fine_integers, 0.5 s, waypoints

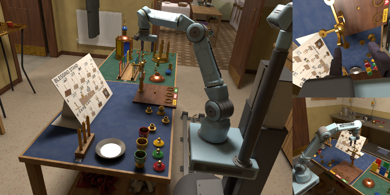R 513 -294 317, 0 0 -100, -99 14 0, 50. Base. Camera 331 1065 731, 9 -87 -48, -99 -14 6
51305,-29428,31682,20579,-23691,35,4977,0,0,0

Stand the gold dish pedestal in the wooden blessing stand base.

41445,-21761,30136,21095,-23249,93,4977,7,18,1
